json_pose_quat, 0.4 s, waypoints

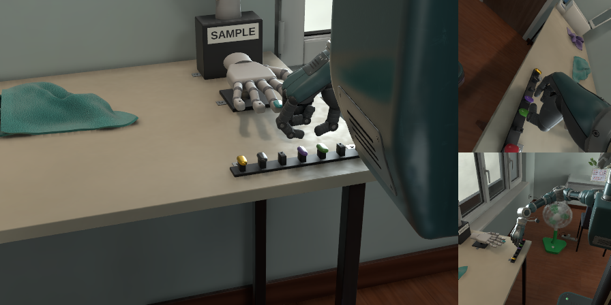R 514 11 45, 6 -3 -100, -4 100 -3, 7, tips 18 31 107, 18 63 108, 7 44 73, -10 40 65, -22 39 58. Base. Camera -444 301 534, 88 -15 -46, -17 -98 -2
{"arm": {"position": [0.514, 0.011, 0.045], "rotation": [0.030, -0.021, 0.999, -0.016], "gripper": 0.007, "thumb": [0.018, 0.031, 0.107], "index": [0.018, 0.063, 0.108], "middle": [0.007, 0.044, 0.073], "ring": [-0.010, 0.040, 0.065], "little": [-0.022, 0.039, 0.058]}, "base": [0.000, 0.000, 0.000]}

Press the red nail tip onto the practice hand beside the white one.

{"arm": {"position": [0.518, -0.050, 0.055], "rotation": [0.151, 0.007, 0.988, 0.010], "thumb": [0.017, 0.030, 0.107], "middle": [0.007, 0.044, 0.074], "ring": [-0.010, 0.040, 0.066]}}
